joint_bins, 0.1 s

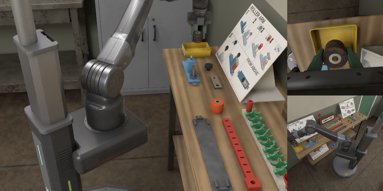R joints -23 63 40 0 78 -35, 730 218 93, -1 0 -100, 85 -53 -1, 50. Torso joints 473. Base. Camera -466 -988 888, 48 67 -56, 81 -59 -2

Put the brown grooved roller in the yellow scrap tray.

128 128 128 128 127 128 92 128 128 128 128
